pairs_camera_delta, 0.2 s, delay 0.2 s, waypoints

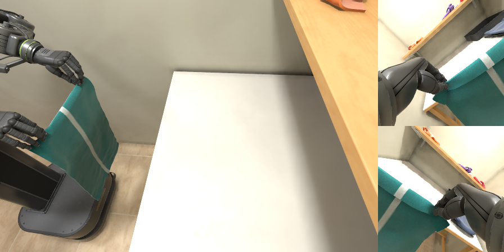R -364 22 459, 47 49 73, 88 -18 -45, 0, tips 14 32 105, 18 44 106, 4 45 106, -11 38 103, -23 40 92. L -340 -134 570, 45 62 64, -88 17 45, 0, tips 12 -31 105, 17 -43 106, 4 -44 106, -11 -38 102, -23 -40 92. Base. Camera 1390, -5 -58 -81

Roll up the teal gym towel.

R: position x=+0 y=+0 z=+0 grip=-1 thumb thumb_x=+6 thumb_y=+43 thumb_z=-29 index index_x=-3 index_y=-26 index_z=-15 middle middle_x=+0 middle_y=-14 middle_z=-8 ring ring_x=+0 ring_y=+1 ring_z=+0 little little_x=+0 little_y=+1 little_z=+0 | L: position x=+0 y=+0 z=+0 rotation rx=-0.2 ry=+0.2 rz=-0.1 grip=-1 thumb thumb_x=+7 thumb_y=-43 thumb_z=-28 index index_x=-2 index_y=+25 index_z=-14 middle middle_x=+0 middle_y=+14 middle_z=-8 ring ring_x=+0 ring_y=+0 ring_z=+0 little little_x=+1 little_y=-1 little_z=+0 | base forward=+0 left=+0 turn_left=+0.0
